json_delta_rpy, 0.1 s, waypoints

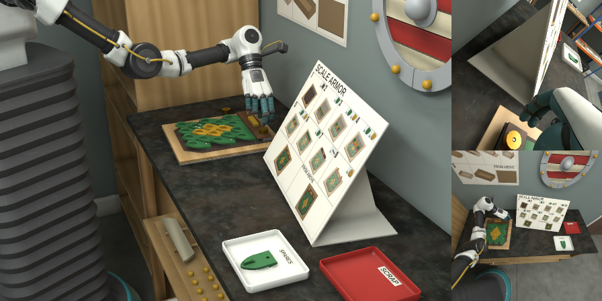R 469 -521 78, 0 0 -100, -52 -85 0, 40, tips 15 19 124, 24 74 126, 6 74 125, -10 40 66, -21 39 59. Base. Camera -688 -1567 748, 62 65 -44, 71 -71 -4

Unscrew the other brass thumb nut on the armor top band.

{"arm": {"position": {"x": -0.3, "y": -1.0, "z": -0.4}, "rotation": {"roll": 0.1, "pitch": 0.0, "yaw": -0.9}, "grip": 0.42, "thumb": {"thumb_x": -0.2, "thumb_y": 0.0, "thumb_z": 0.0}, "index": {"index_x": -0.2, "index_y": -0.5, "index_z": -0.4}, "middle": {"middle_x": 0.0, "middle_y": 0.2, "middle_z": 0.0}, "ring": {"ring_x": 0.0, "ring_y": 0.0, "ring_z": 0.2}, "little": {"little_x": 0.2, "little_y": 0.0, "little_z": 0.0}}, "base": {"forward": -0.1, "left": -0.1, "turn_left": 0.0}}
